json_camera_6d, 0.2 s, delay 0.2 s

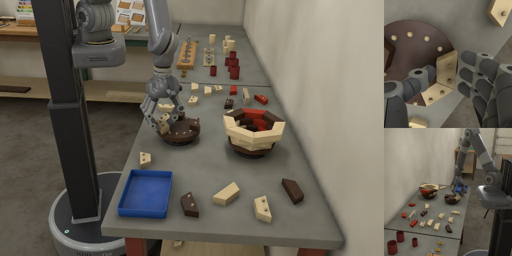R -105 -26 1100, -5 87 48, -93 14 -34, 38, tips 0 -32 175, 30 29 178, 0 29 178, -30 30 178. Base. Camera 610, 3 -87 -49
{"arm": {"position": [-0.105, -0.026, 1.100], "rotation": [0.367, 0.466, -0.805, -0.929, 0.137, -0.344], "gripper": 0.038, "thumb": [0.000, -0.032, 0.175], "index": [0.030, 0.029, 0.178], "middle": [0.000, 0.029, 0.178], "ring": [-0.030, 0.030, 0.178]}, "base": [0.000, 0.000, 0.000]}

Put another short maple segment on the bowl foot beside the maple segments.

{"arm": {"position": [-0.126, -0.008, 1.041], "rotation": [0.280, 0.484, -0.829, -0.959, 0.104, -0.263], "gripper": 0.056, "thumb": [0.000, -0.041, 0.176], "index": [0.030, 0.038, 0.178], "middle": [0.000, 0.039, 0.178], "ring": [-0.030, 0.039, 0.179]}, "base": [0.000, 0.000, 0.000]}
